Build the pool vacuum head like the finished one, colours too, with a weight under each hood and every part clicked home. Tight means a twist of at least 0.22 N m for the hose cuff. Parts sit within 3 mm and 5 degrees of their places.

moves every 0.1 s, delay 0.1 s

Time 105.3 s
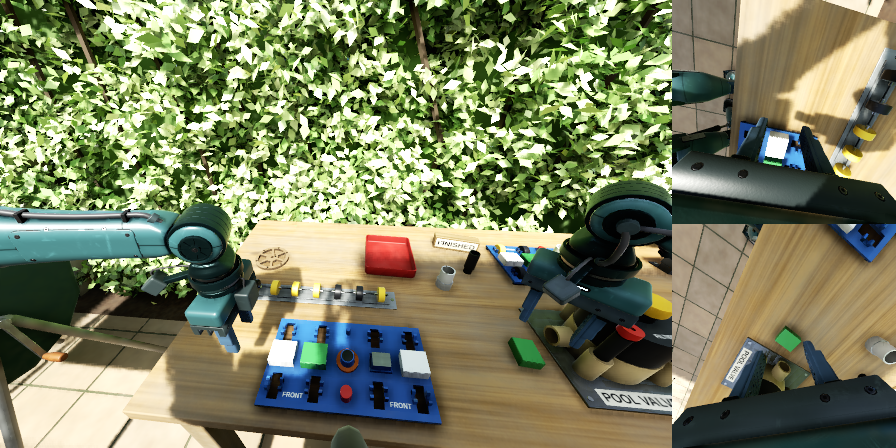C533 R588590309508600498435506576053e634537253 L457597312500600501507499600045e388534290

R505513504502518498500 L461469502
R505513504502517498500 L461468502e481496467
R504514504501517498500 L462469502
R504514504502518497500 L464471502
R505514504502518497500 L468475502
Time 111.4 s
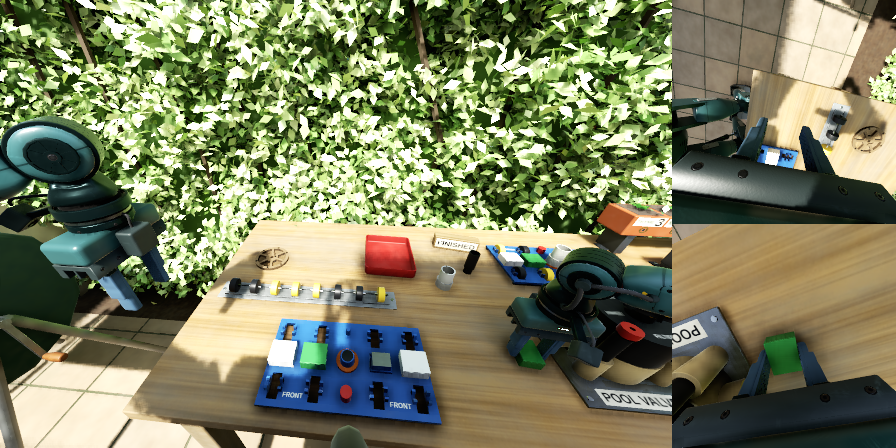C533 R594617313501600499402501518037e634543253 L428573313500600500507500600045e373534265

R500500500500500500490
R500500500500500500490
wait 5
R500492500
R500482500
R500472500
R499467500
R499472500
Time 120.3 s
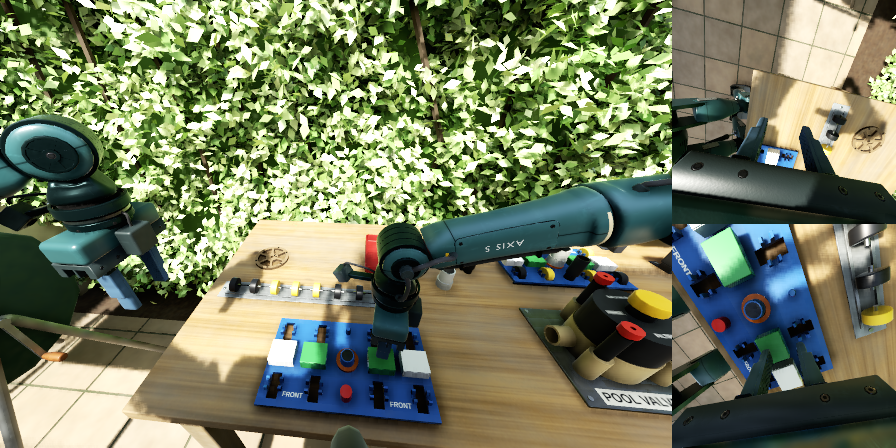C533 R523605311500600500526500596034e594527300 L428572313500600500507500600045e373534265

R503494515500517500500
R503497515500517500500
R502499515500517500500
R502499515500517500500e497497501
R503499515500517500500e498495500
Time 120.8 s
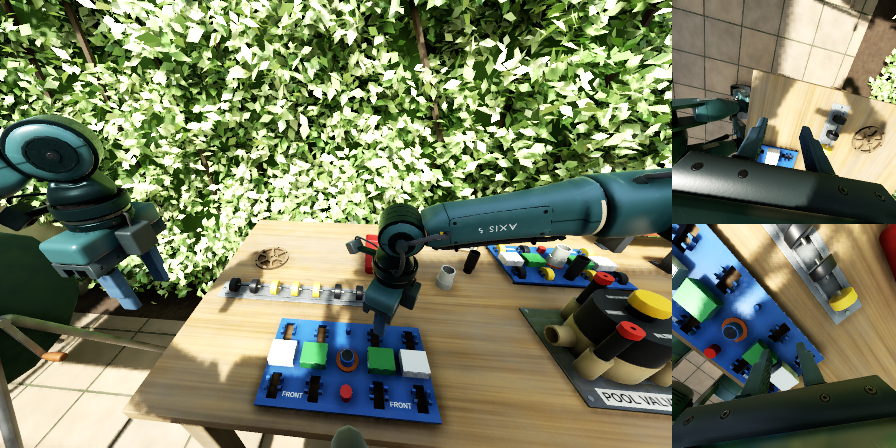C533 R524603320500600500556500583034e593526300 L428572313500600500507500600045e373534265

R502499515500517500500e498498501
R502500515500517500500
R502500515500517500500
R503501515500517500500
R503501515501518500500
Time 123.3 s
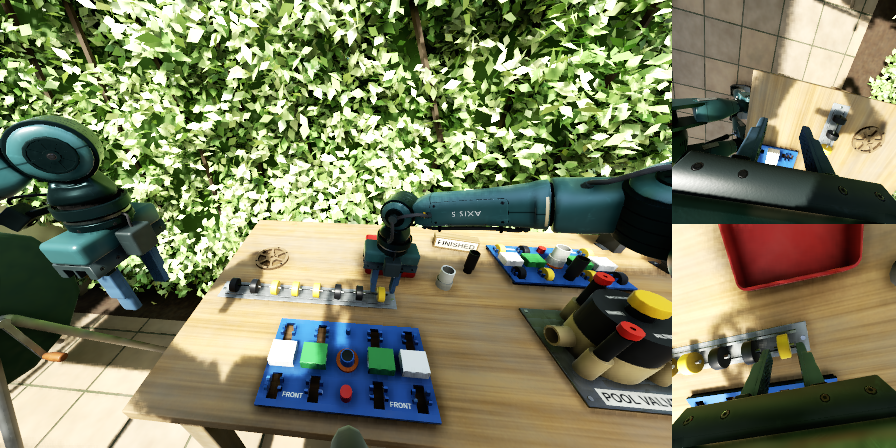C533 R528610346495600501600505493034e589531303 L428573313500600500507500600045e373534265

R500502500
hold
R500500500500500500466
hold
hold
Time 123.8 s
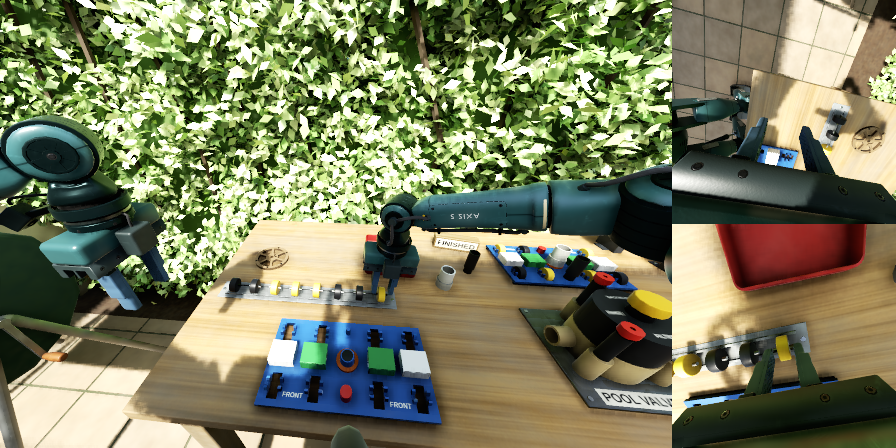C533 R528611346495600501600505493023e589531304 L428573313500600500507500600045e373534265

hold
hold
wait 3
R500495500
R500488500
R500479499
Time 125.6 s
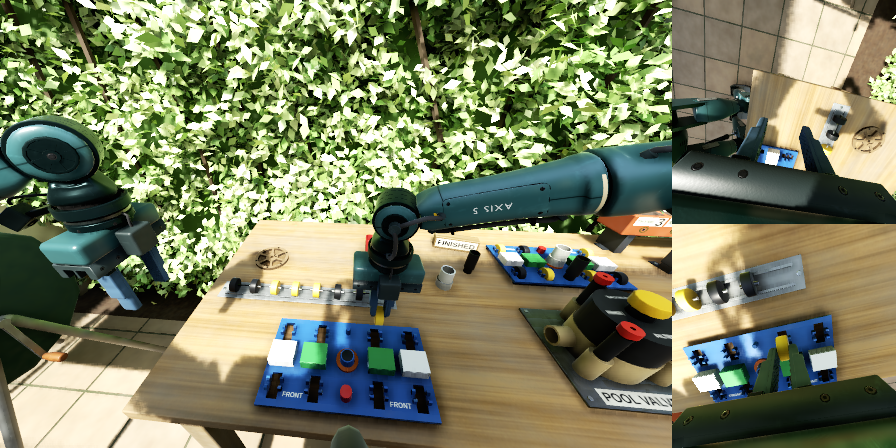C533 R522598321500600500600500493015e590519299 L428573313500600500507500600045e373534265

R499506498
hold
R500501500
hold
hold
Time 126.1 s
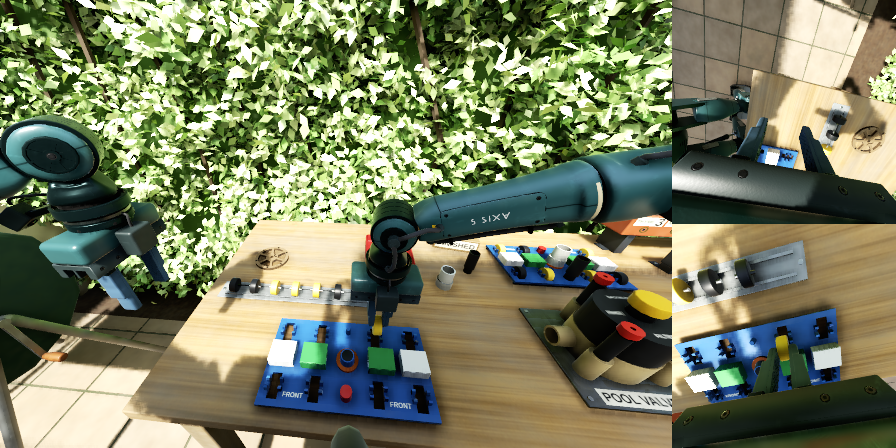C533 R521601319500600500600500493015e590520300 L428573313500600500507500600045e373534265

R500509500
R500518500
R500517500
R499509501
R499503500
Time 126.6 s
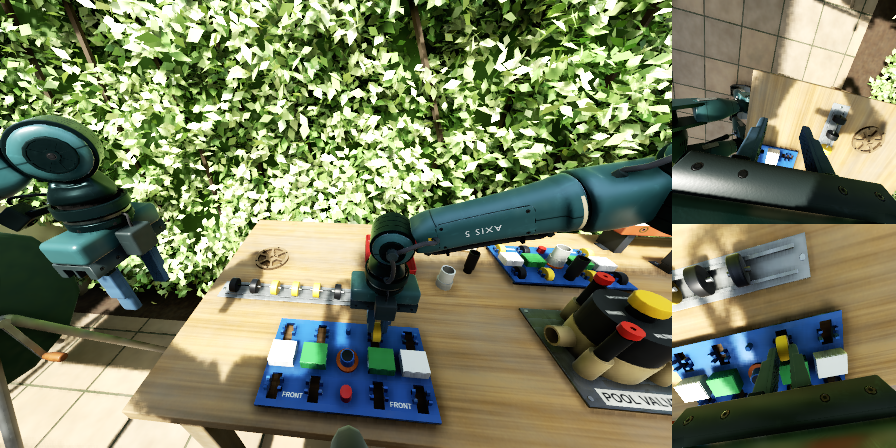C533 R521607319499600500600501493015e589523301 L428573313500600500507500600045e373534265

R500501500
hold
hold
R500503500
R500507500
R500510499
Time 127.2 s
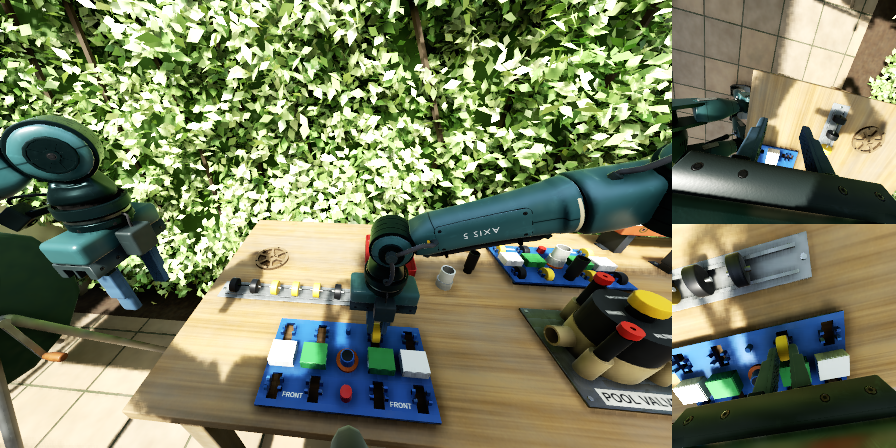C533 R521608319499600500600501493015e589524302 L428573313500600500507500600045e373534265

R500511499
R500510500
R500510500
R500514500
R500516500
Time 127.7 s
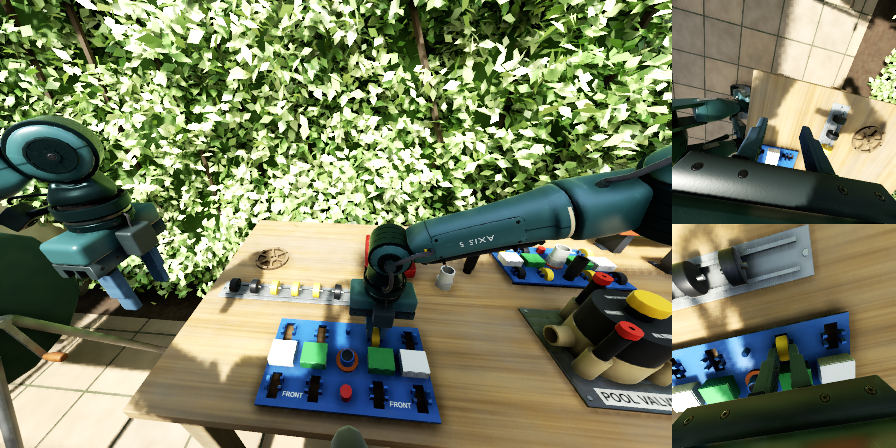C532 R521611319500600500600501493015e588526303 L428573313500600500507500600045e373534266

R500517500
R500516500499501500500
R500511499
R500506499499500500500
R500502499
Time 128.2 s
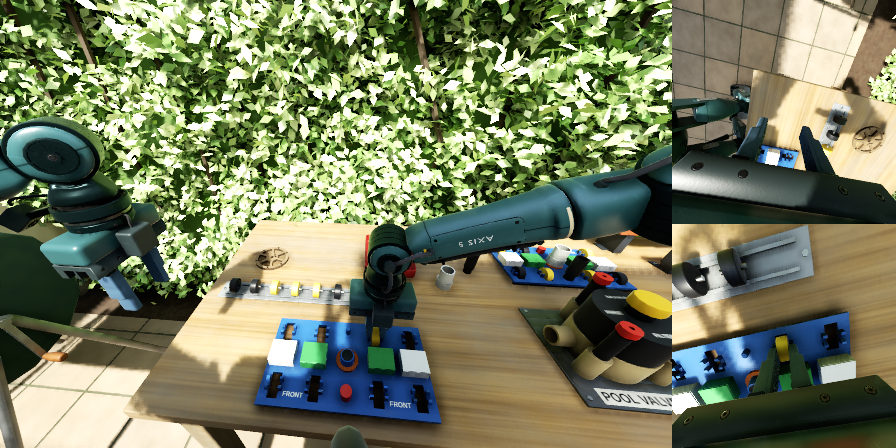C533 R521611319500600500600500493015e588526303 L428573313500600500507500600045e373534265

R500498499
hold
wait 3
R500498500
R500499500499500500511
hold
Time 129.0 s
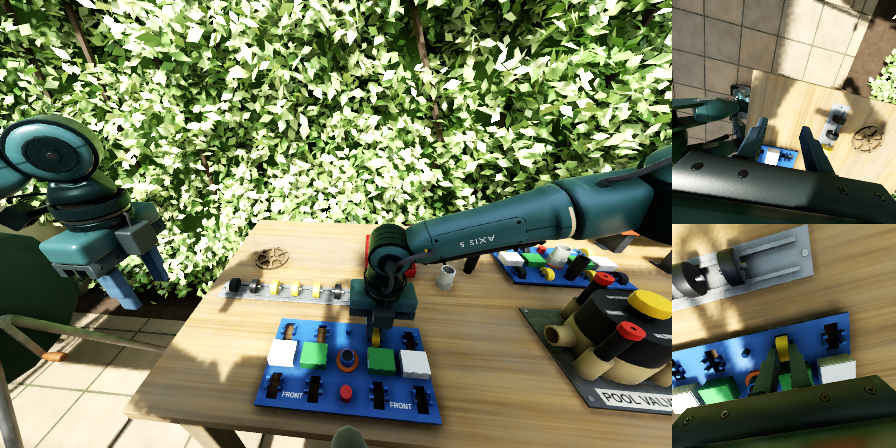C533 R521611319500600500600500493015e588525302 L428572313500600500507500600045e373534265

hold
R500501500500500500500
R500500500
R500496500
R500490500
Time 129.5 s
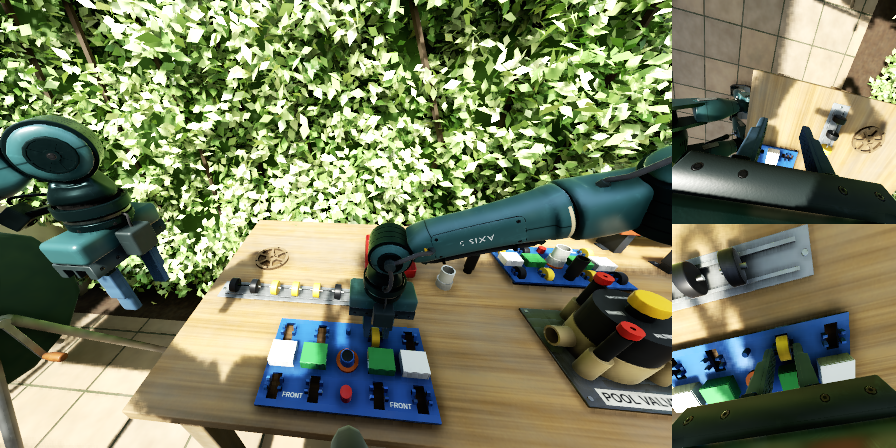C533 R521611319500600500600500493026e588526302 L428573313500600500507500600045e373534265

R500488501
R499488504500500500508
R497489514e496494500
R495491525
R493494536
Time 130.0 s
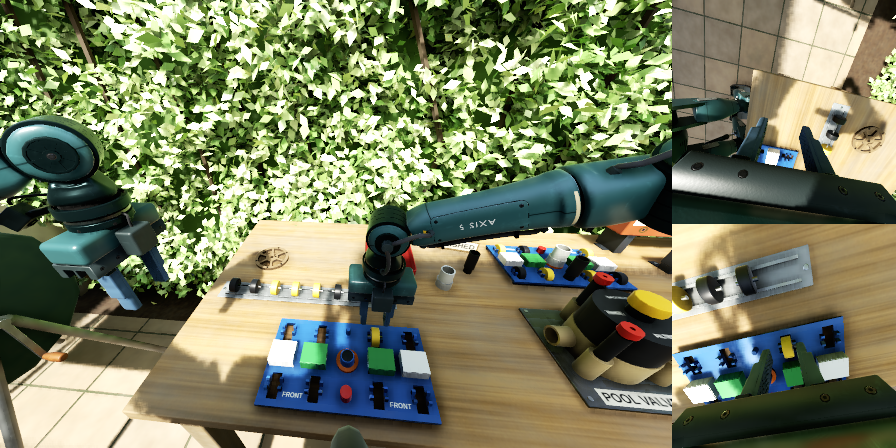C533 R520605323500600500600500493034e588523302 L428573313500600500507500600045e373534265

R492498543500499500500
R491502543
R492505537
R494505526
R497504515
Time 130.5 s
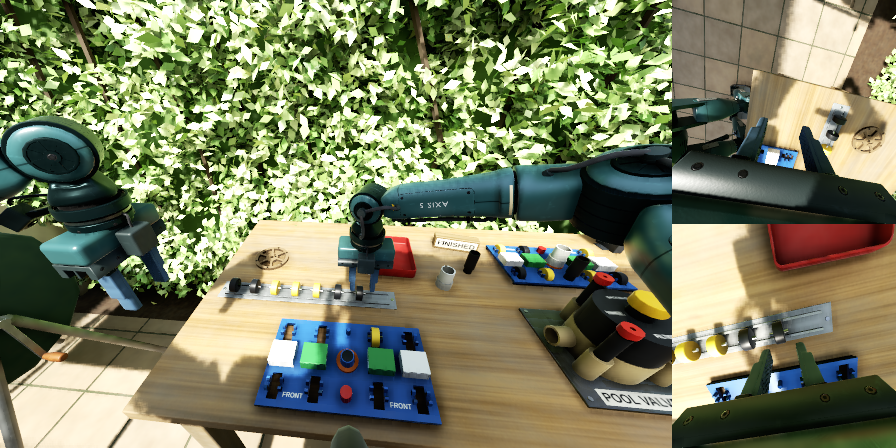C533 R515605345500600499600500494034e577529307 L428573313500600500507500600045e373534265

hold
R500501502
hold
R500500500
R500501500
R500505500500501502500
R501509500500502505500
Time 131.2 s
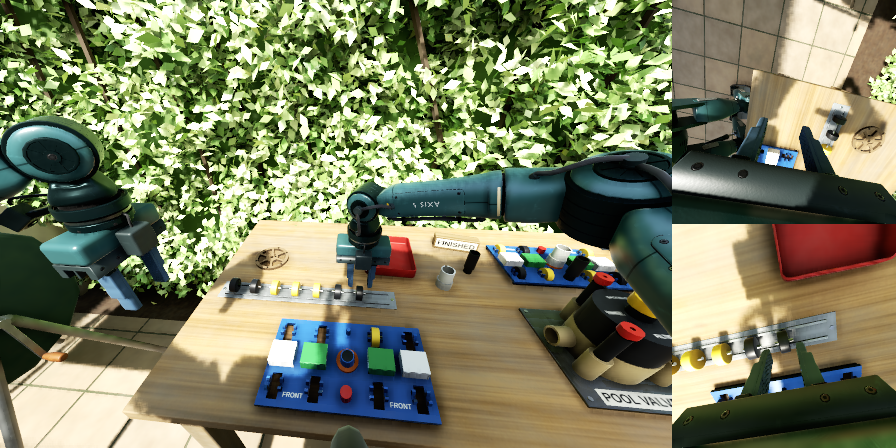C533 R515606347499600500600501494034e576530307 L428573313500600500507500600045e373534265

R501510500
R500509501
R500507500
R500505500
hold
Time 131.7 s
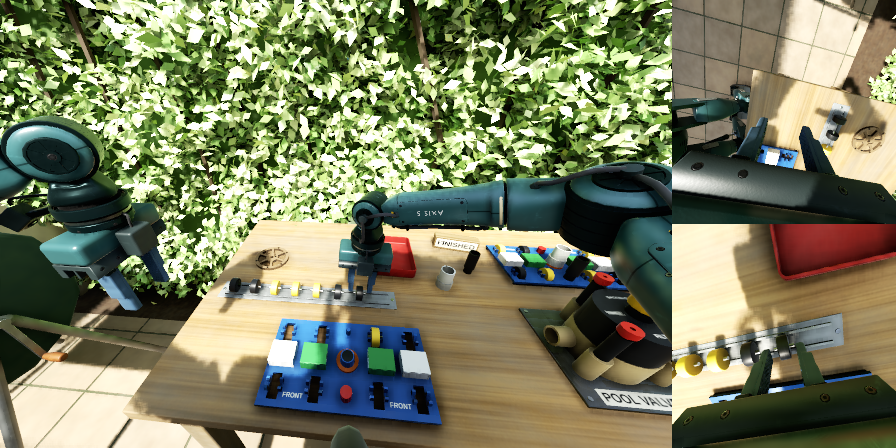C533 R515611347495600500600505492034e578533308 L428573313500600500507500600045e373534265

hold
R500499500500500500466
hold
R500500500
hold
hold
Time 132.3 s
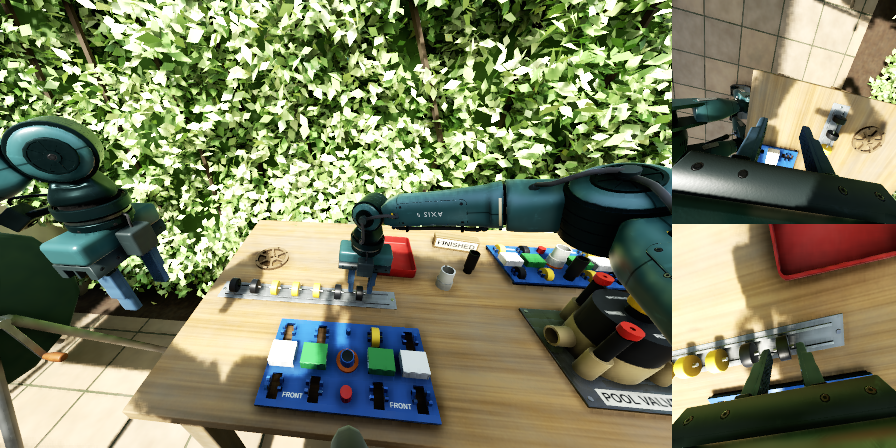C533 R515611347495600500600505492034e578533308 L428573313500600500507500600045e373534265

hold
hold
hold
hold
hold
R500493500
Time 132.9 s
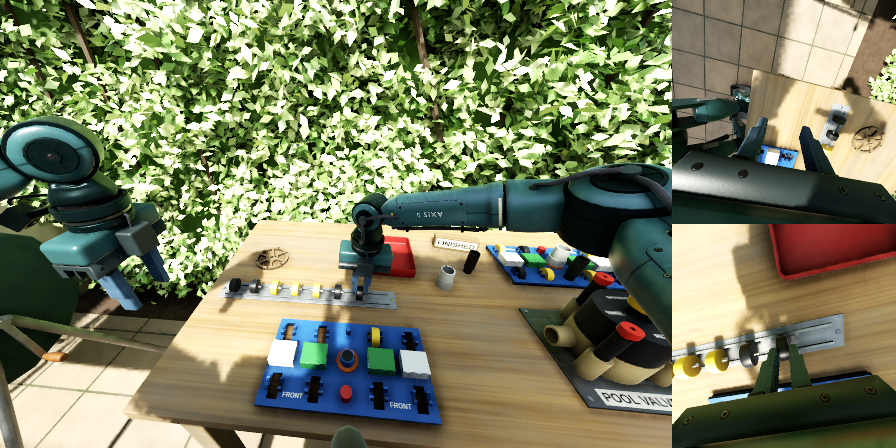C533 R515611347495600500600505492015e578533308 L428573313500600500507500600045e373534265

R500485499
R502475498
R505470494
R512473484
R521481473500499499500e526480485
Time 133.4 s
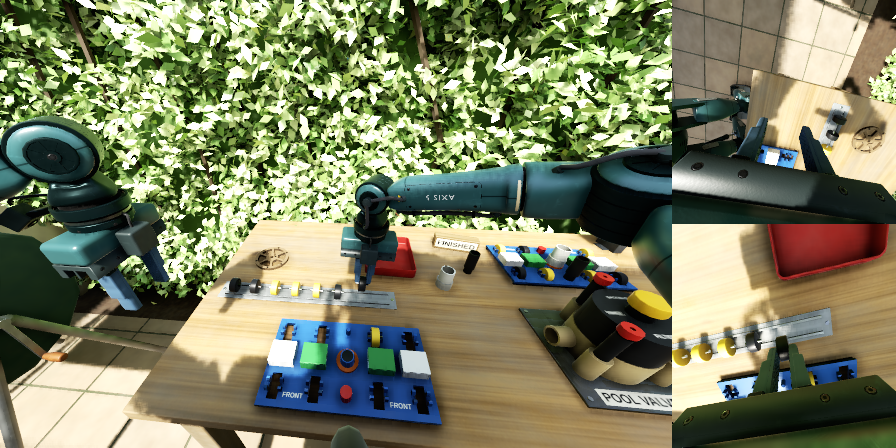C533 R516600345495600500600505492015e580528306 L428573313500600500507500600045e373534265

R528490464500499498500
R531497460499500498500
R531502460499500498500
R530506462499500498500
R523510470499500498500
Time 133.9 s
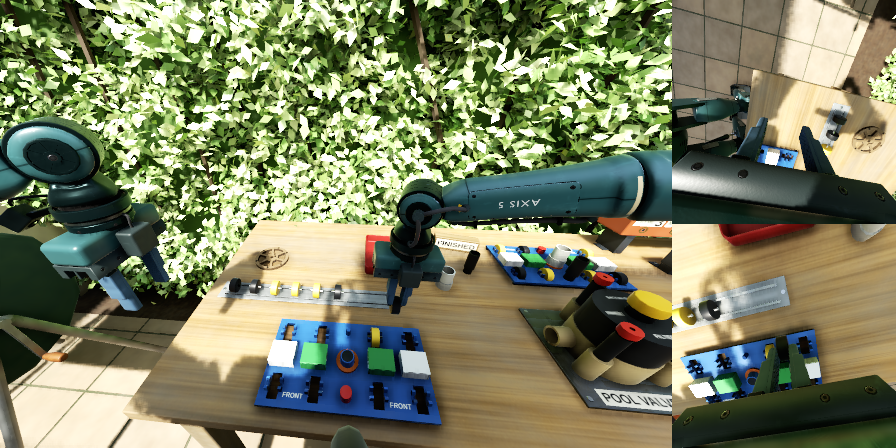C533 R532597325498600501600502493015e598521296 L428573313500600500507500600045e373534265

R515512480
R508511490
R503507497
R501504500
hold
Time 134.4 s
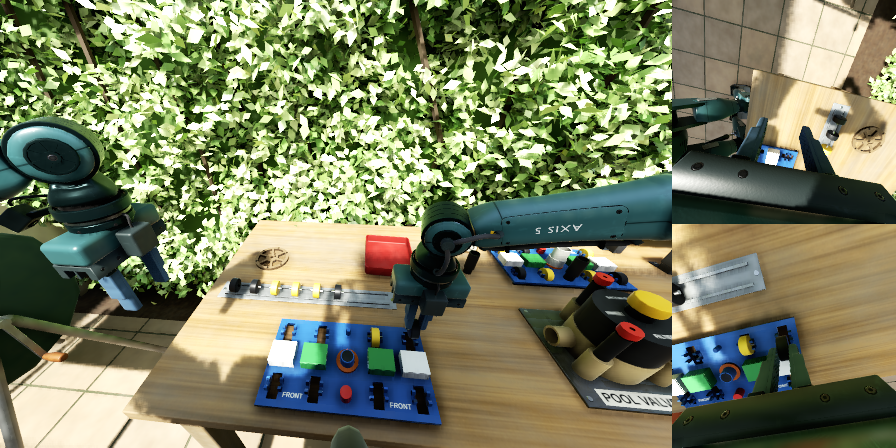C533 R538601317499600500600501493015e605522291 L428573313500600500507500600045e373534265

R500500500
hold
R500501500500500499500
R499509500500499498500
R499516500500499497500
R500515501500500497500
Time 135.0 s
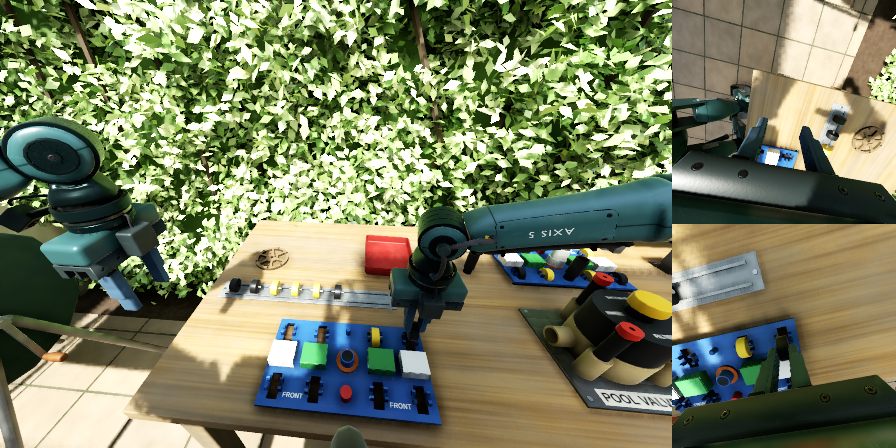C533 R538604317502600500600498494015e604523292 L428573313500600500507500600045e373534265

R500509501
hold
R500501499
hold
R500500500
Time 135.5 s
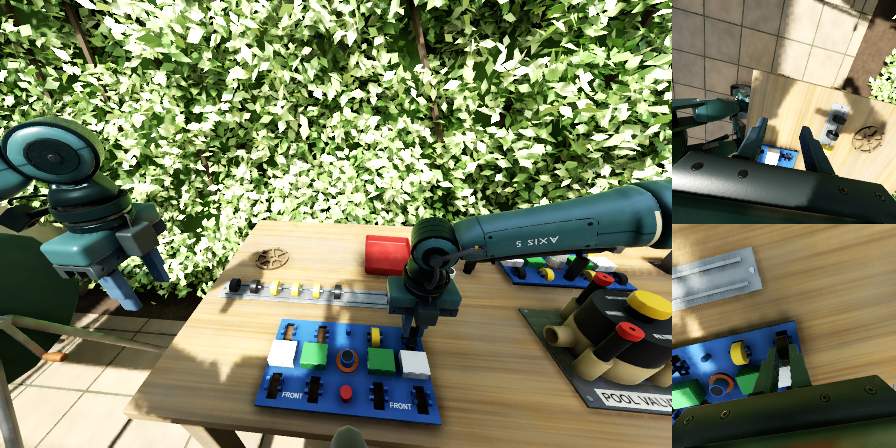C533 R538608317504600500600496493015e602525294 L428573313500600500507500600045e373534265

hold
R500503500
R500507500
R500510500e498502502
R500510500e498502502
R500509500e499503502
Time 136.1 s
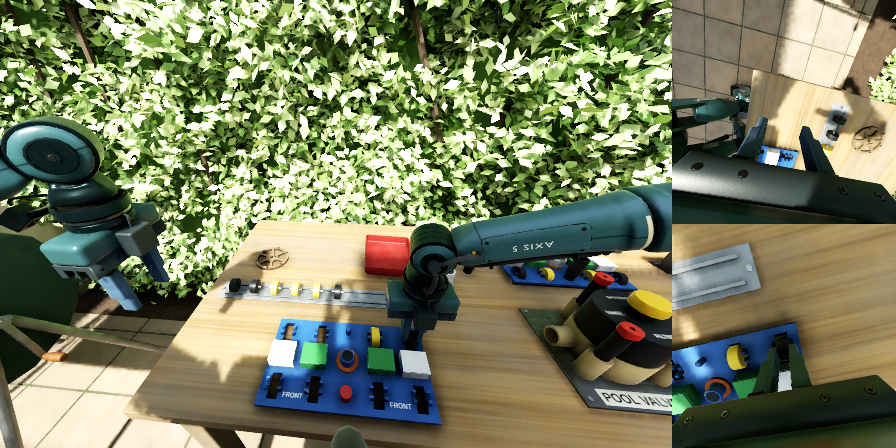C533 R538611317503600500600497493015e602525295 L428573313500600500507500600045e373534265

R500509500e498504503
R500513500e498505503
R500515500
R500516500
R500515500
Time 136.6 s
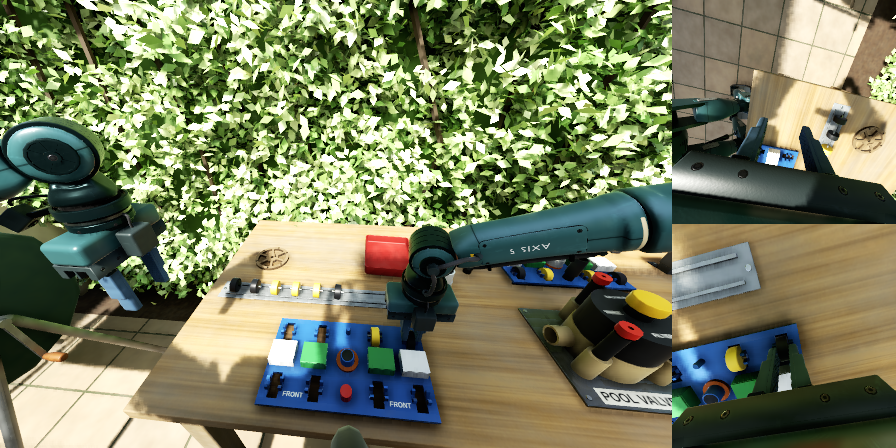C532 R538611318504600500600496493015e601526296 L428573313500600500507500600045e373535266

R500511500
R500505500
R500501500
R500498500
R499497500
hold
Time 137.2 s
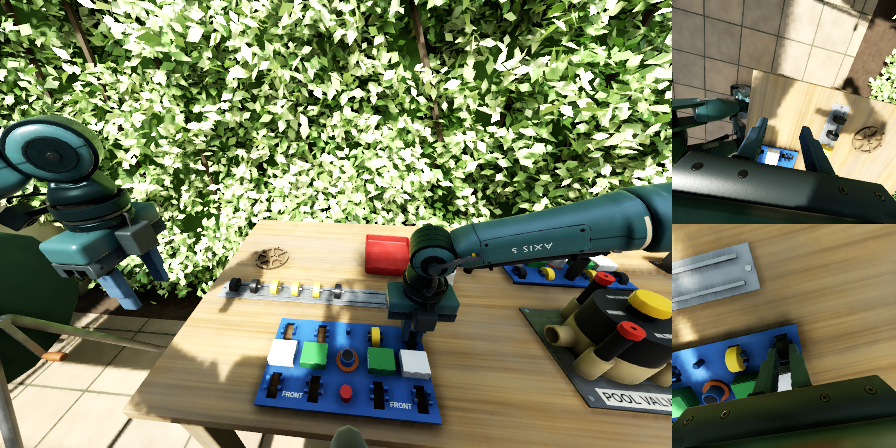C533 R538611317504600500600496493015e601525295 L428572313500600500507500600045e373534265

hold
hold
R500499500
R500500500500500501511
hold
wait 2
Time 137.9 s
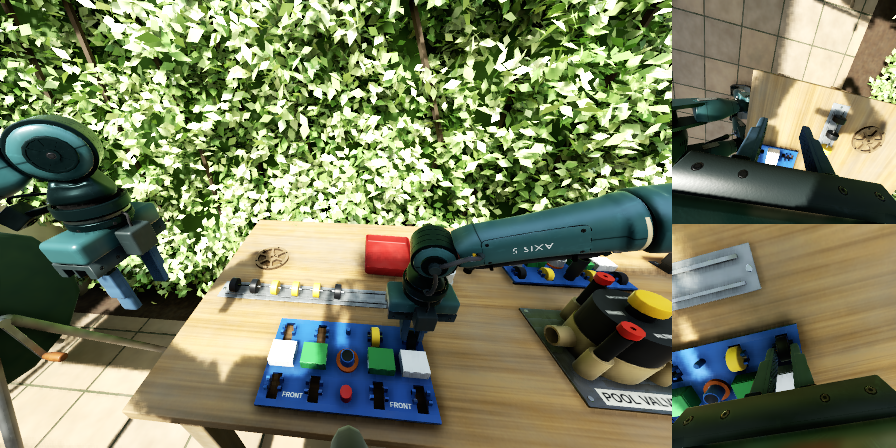C533 R538611318503600500600497493023e602525295 L428572313500600500507500600045e373534265

R500500500
R500496500
R500491500
R499489500
R497489502499500500508
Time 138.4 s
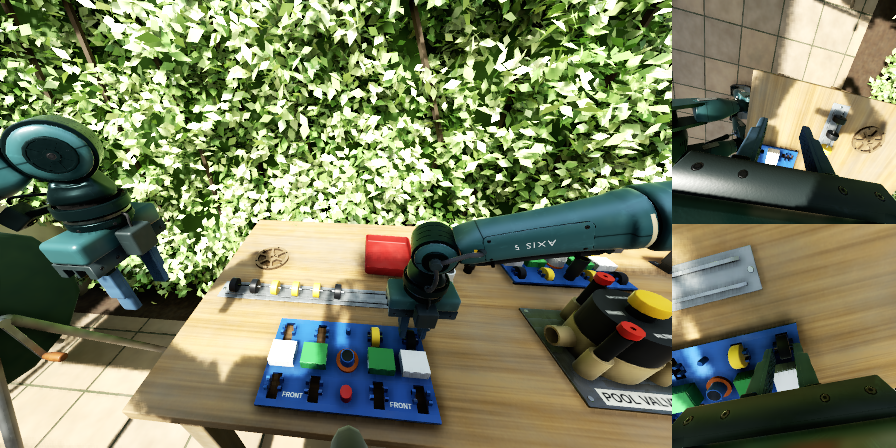C533 R538609318503600500600497493026e602524294 L428573313500600500507500600045e373534265

R490489508
R482490515
R473492522
R467494527501500501500
R465496529
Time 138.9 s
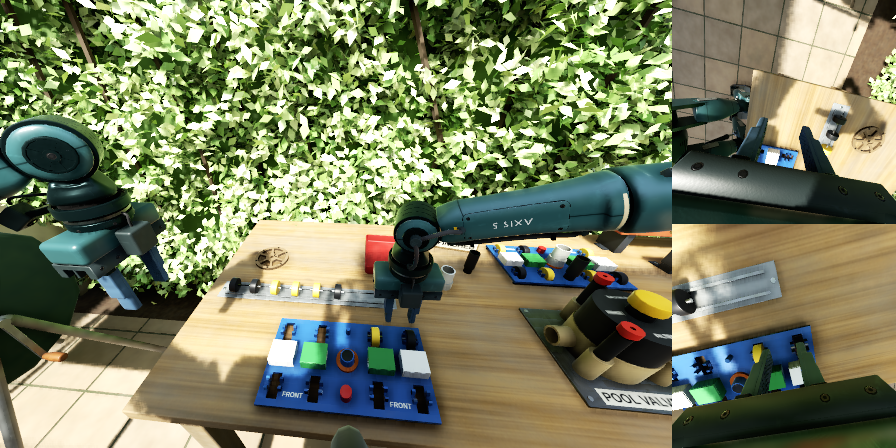C533 R530603324503600499600497493034e595523298 L428573313500600500507500600045e373534265

R465498530500500501500
R464501530500500502500
R465504530
R468506528
R472507524
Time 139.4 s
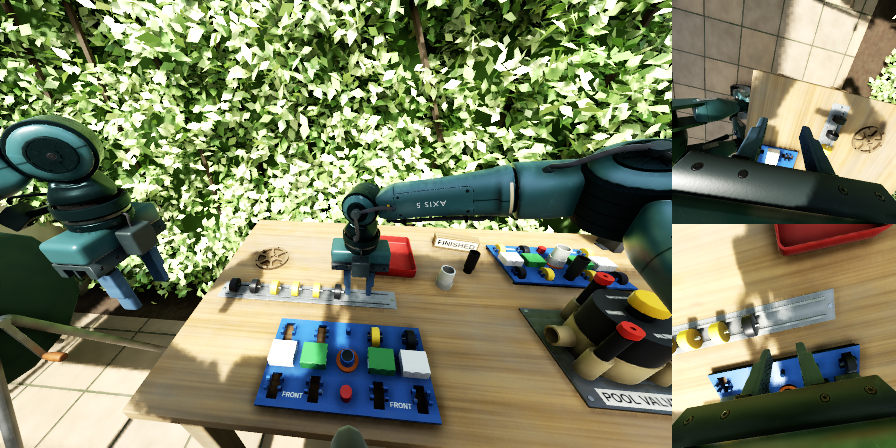C533 R511603340501600499600499493034e575527307 L428573313500600500507500600045e373534265

R481506516501499501500
R489504509
hold
R499500501
hold
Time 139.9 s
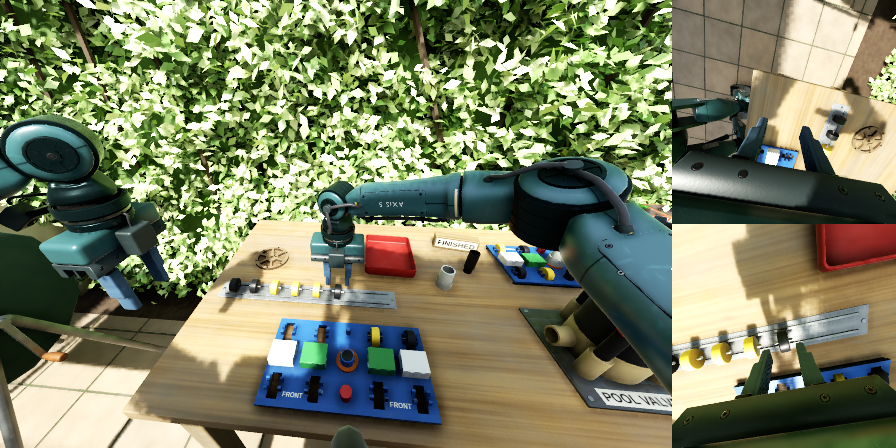C533 R501605347500600500600500494034e564532310 L428573313500600500507500600045e373534265

hold
R501505501500501503500e504500500
R501510501500502506500
R501511500
R501510500
R500507501
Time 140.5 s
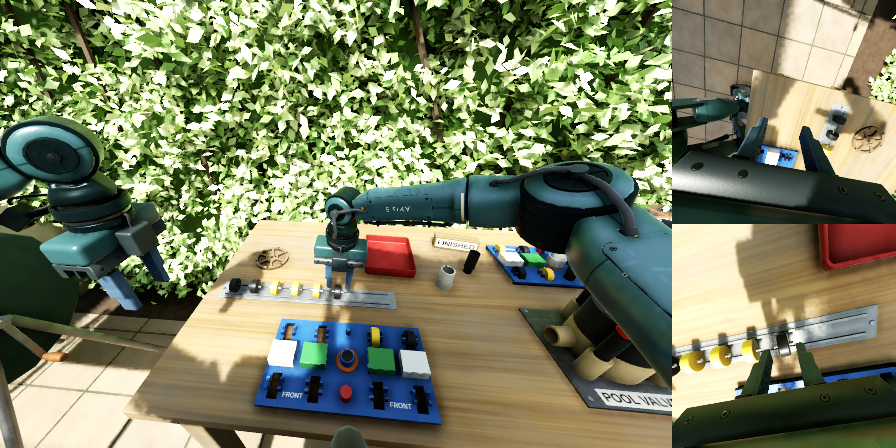C533 R502609348495600500600505493034e566533310 L428573313500600500507500600045e373534265

R500505500
R500502500
hold
R500499500500500500466
hold
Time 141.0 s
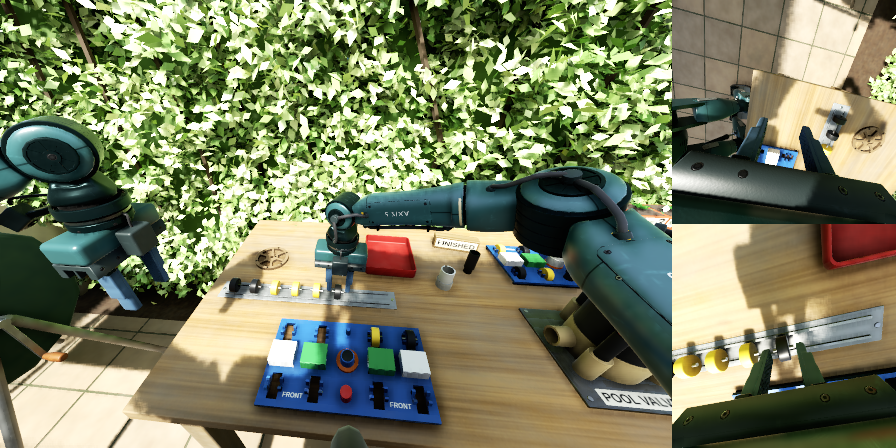C533 R502611348495600500600505493034e566535310 L428573313500600500507500600045e373534265

R500500500
hold
hold
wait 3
R500494500
R500486500
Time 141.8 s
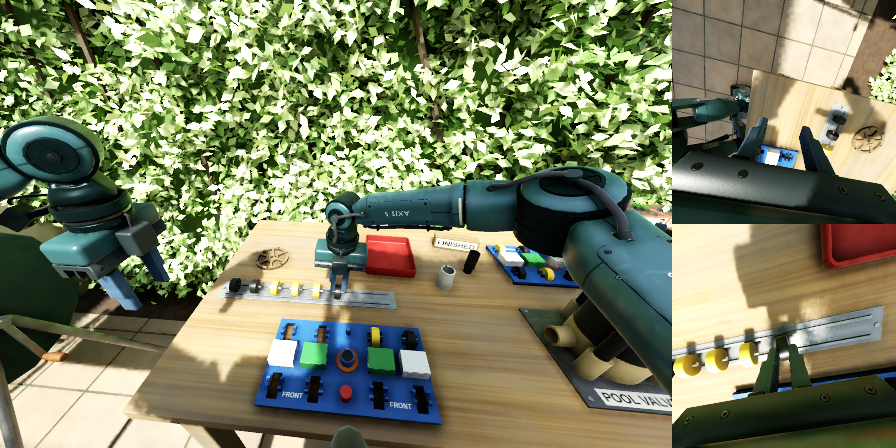C533 R502611348495600500600505493015e566535310 L428573313500600500507500600045e373534265

R501475498
R502470494
R505473483
R508480472500500499500
R512487461
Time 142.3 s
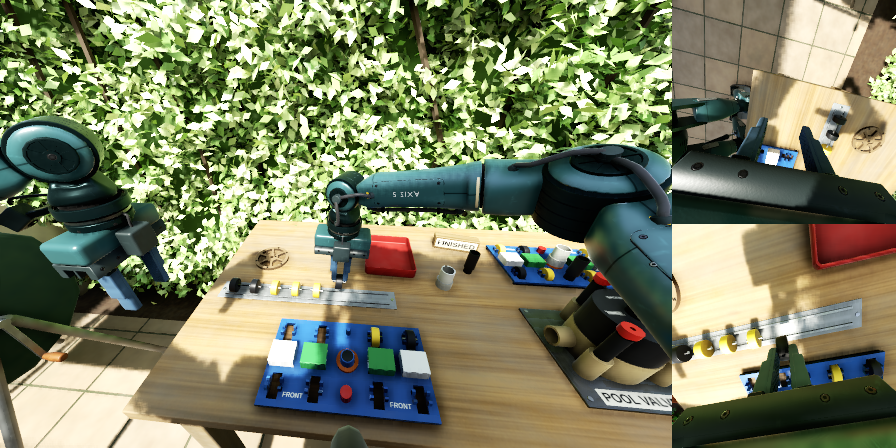C533 R503599344495600500600505493015e570527308 L428573313500600500507500600045e373534265

R514492455499500499500
R514496452499500498500
R514499451
R514501452e516488489
R515503452499500499500e514487489
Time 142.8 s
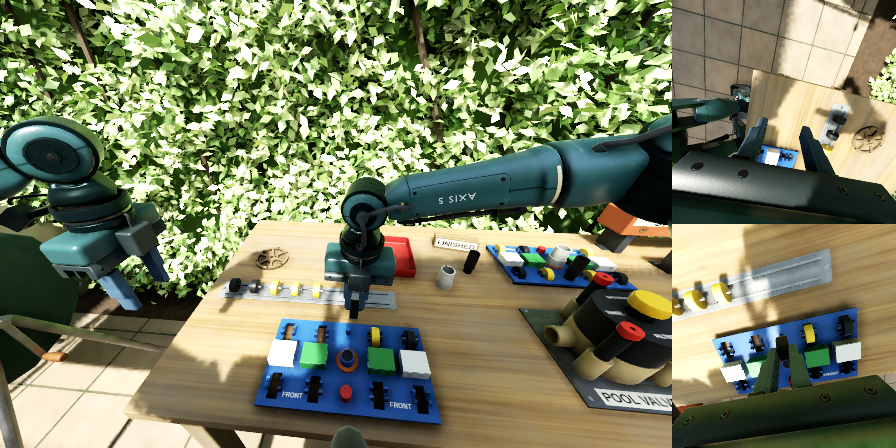C533 R510594320497600500600503493015e583519302 L428573313500600500507500600045e373534265

R514506453499500498500
R513509456
R510511466500500499500
R507511477
R504510488
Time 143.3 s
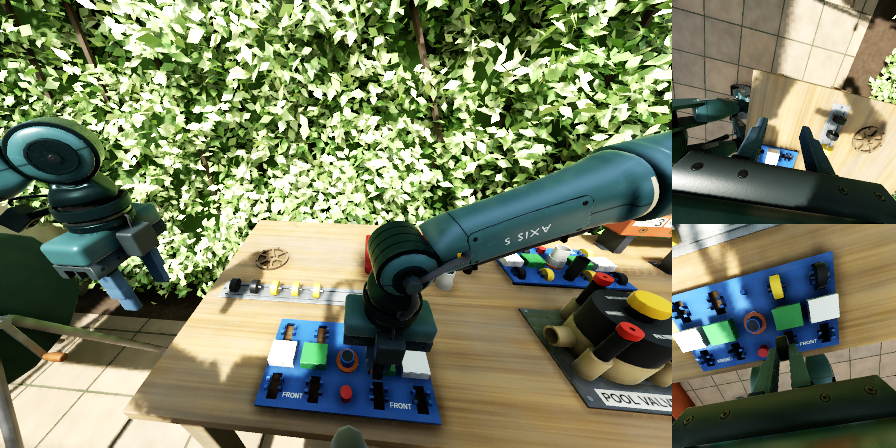C533 R518598297499600500600501492015e588515298 L428573313500600500507500600045e373534265

R501507496
hold
R500501501
hold
hold
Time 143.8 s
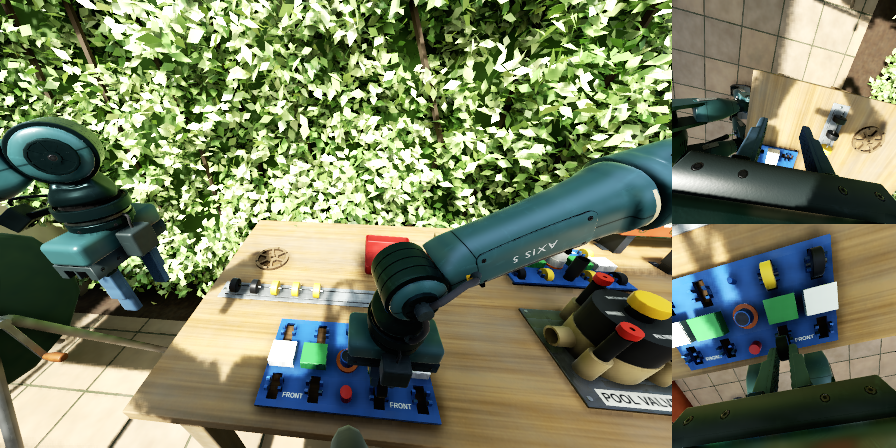C533 R519601294500600500600500493015e588516298 L428573313500600500507500600045e373534265

R500510500500499498500
R500518500500499496500
R500516501
R500509500
R500504500
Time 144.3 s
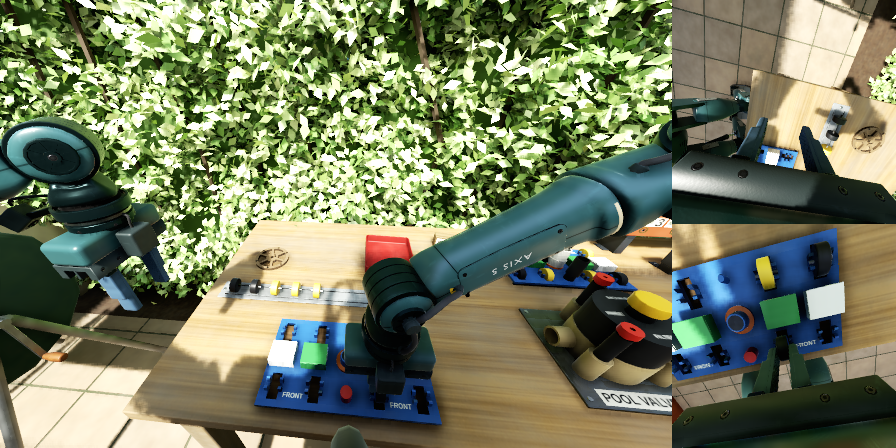C533 R519607294503600500600497493015e585518301 L428573313500600500507500600045e373534265

hold
hold
hold
R500503499
R500507499
R500509500
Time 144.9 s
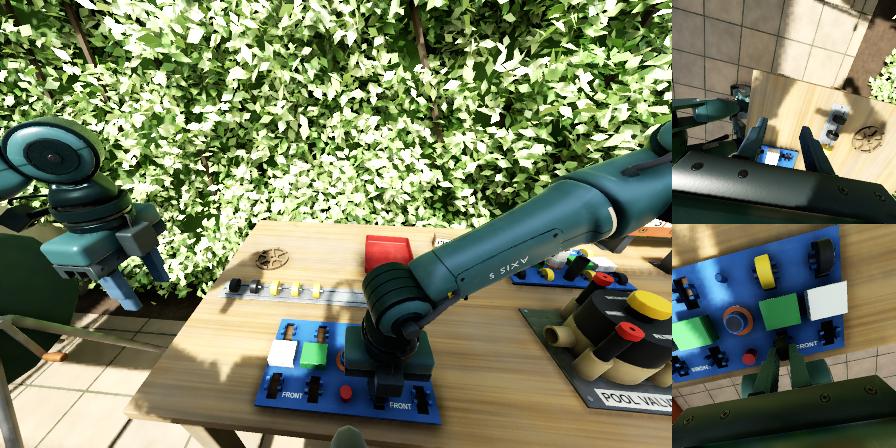C533 R519609294503600500600497493015e584519302 L428573313500600500507500600045e373534265

R500510501
R500510500
R500510500
R500513500
R500516500
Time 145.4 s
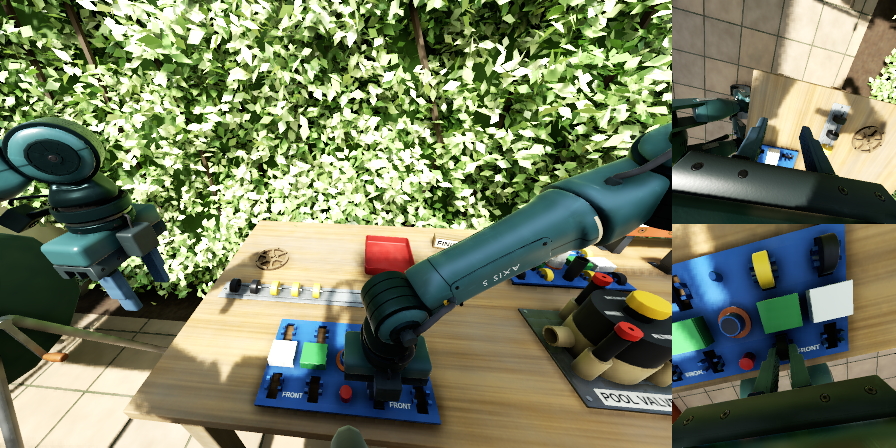C532 R519612294503600501600497494015e583521303 L428573313500600500507500600045e373535266

R500517500
R500515500
R500509500e497502501
R500504500
R500500500 L500499501
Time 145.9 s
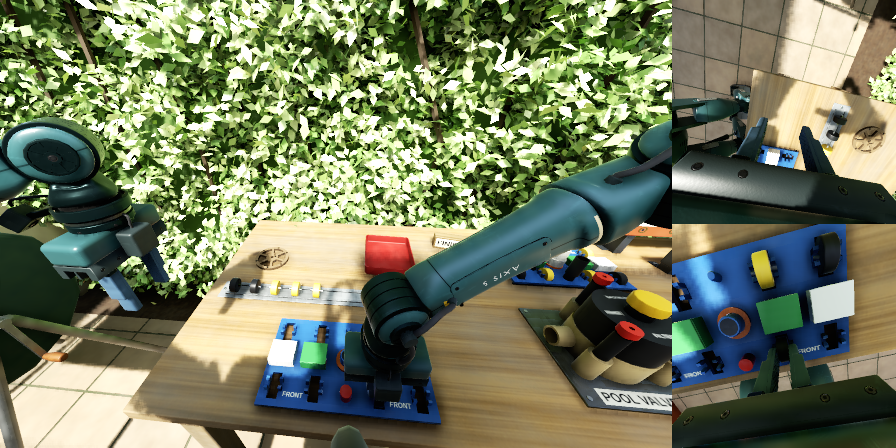C533 R519612294503600501600497494015e583520303 L428573313500600500507500600045e373534265

R500497500
R499496500
hold
hold
hold
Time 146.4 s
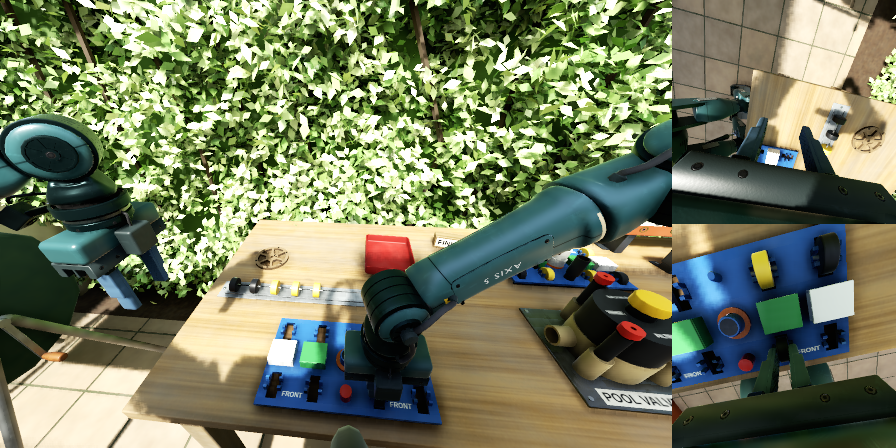C533 R519611294503600500600497493015e583520302 L428572313500600500507500600045e373534265

R500498500
R500499500500500500511
hold
R500499500
hold
hold
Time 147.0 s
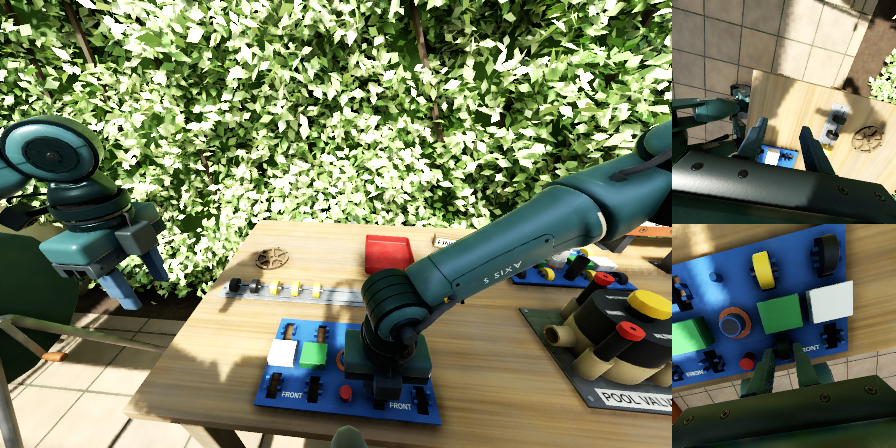C533 R519611294503600500600497493026e583520302 L428573313500600500507500600045e373534265

R500496500
R500490500
R499488501
R498489504500500500508
R492488514
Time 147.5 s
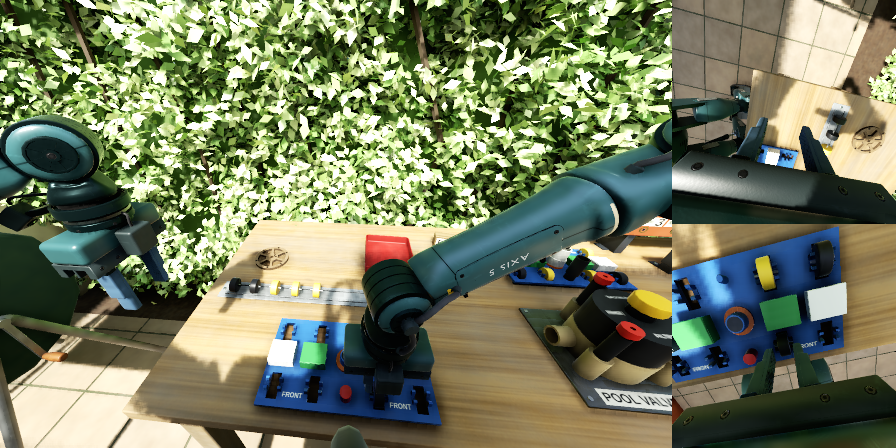C533 R519607294503600500600497493027e584518301 L428573313500600500507500600045e373534265

R487489525
R481491534500500501500
R478493540
R477495542
R477497543500499501500
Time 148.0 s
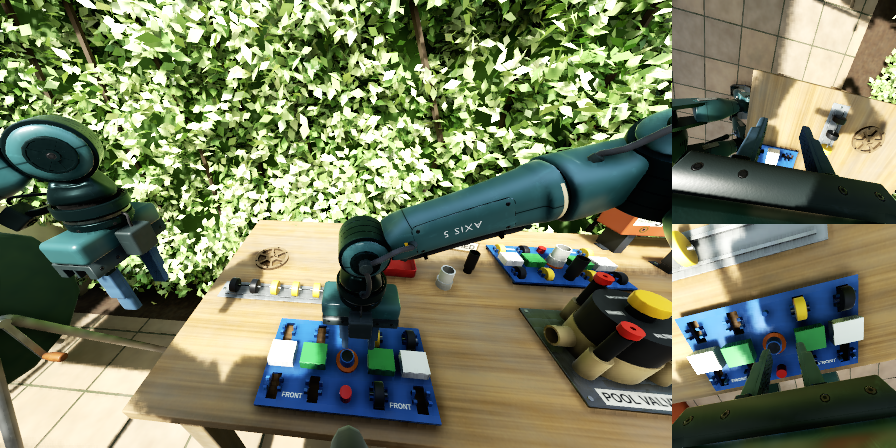C533 R509602311502600500600498493034e579519303 L428573313500600500507500600045e373534265

R477499544
R476501543
R476503543
R477505542501500501500
R479507540
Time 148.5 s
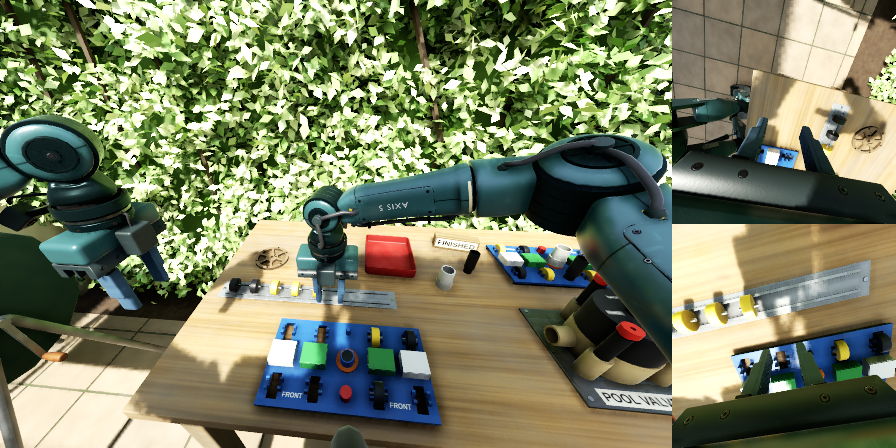C533 R496602334501600499600499494034e565526308 L428573313500600500507500600045e373534265

R481509536
R486508525
R492505515501500501500
R497502507
hold
